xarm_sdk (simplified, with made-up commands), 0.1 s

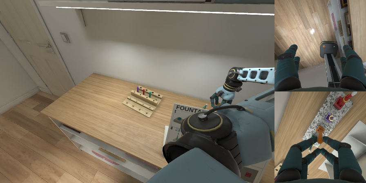R 62 -709 143, 0 0 -100, -85 52 0, 9, tips 18 -13 131, 19 13 131, -19 6 130, -19 -5 130. L 509 213 340, 0 0 -100, 0 -100 0, 112, tips 19 66 131, 19 -66 131, -19 -66 131, -19 66 131. Base. Head -46 41. Camera 111 -62 634, 52 -54 -66, -72 -70 0
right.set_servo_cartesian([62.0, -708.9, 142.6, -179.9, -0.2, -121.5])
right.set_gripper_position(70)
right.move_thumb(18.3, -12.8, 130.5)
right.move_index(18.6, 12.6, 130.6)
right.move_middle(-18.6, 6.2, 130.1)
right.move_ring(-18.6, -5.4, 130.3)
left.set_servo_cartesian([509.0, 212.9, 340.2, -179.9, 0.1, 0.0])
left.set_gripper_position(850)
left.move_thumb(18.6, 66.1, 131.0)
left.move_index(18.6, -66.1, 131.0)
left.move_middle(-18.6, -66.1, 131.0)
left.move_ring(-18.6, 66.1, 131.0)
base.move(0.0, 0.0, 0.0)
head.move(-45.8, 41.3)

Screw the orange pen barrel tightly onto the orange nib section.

right.set_servo_cartesian([68.2, -717.2, 142.8, -180.0, -0.2, -156.2])
right.set_gripper_position(0)
right.move_thumb(18.5, -6.9, 128.0)
right.move_index(18.6, 2.4, 126.8)
right.move_middle(-18.6, -3.1, 126.0)
right.move_ring(-18.6, 3.9, 126.1)
left.set_servo_cartesian([508.7, 212.9, 340.5, -180.0, 0.1, 0.0])
head.move(-45.7, 41.3)
